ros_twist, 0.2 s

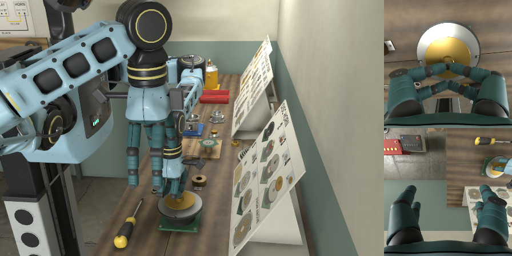R 359 -364 351, 0 0 -100, 0 100 0, 112, tips 19 -66 131, 19 66 131, -19 66 131, -19 -66 131. L 327 -74 70, 0 1 -100, -13 -99 -1, 4, tips 19 10 108, 19 -10 107, -19 -7 108, -19 6 108. Base. Camera 495 -879 644, -12 90 -41, 99 12 -3

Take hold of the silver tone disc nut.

right_twist: {linear: {x: 0.000, y: 0.000, z: 0.000}, angular: {x: 0.00, y: 0.00, z: 0.00}}
right_gripper: {position: 0.112}
right_thumb: {thumb_x: 0.000, thumb_y: 0.000, thumb_z: 0.000}
right_index: {index_x: 0.000, index_y: 0.000, index_z: 0.000}
right_middle: {middle_x: 0.000, middle_y: 0.000, middle_z: 0.000}
right_ring: {ring_x: 0.000, ring_y: 0.000, ring_z: 0.000}
left_twist: {linear: {x: 0.022, y: 0.030, z: -0.005}, angular: {x: -0.01, y: -0.02, z: -2.01}}
left_gripper: {position: 0.001}
left_thumb: {thumb_x: 0.000, thumb_y: 0.000, thumb_z: 0.000}
left_index: {index_x: 0.000, index_y: 0.000, index_z: 0.000}
left_middle: {middle_x: 0.000, middle_y: 0.000, middle_z: 0.000}
left_ring: {ring_x: 0.000, ring_y: 0.000, ring_z: 0.000}
cmd_vel: {linear: {x: 0.000, y: 0.000}, angular: {z: 0.00}}
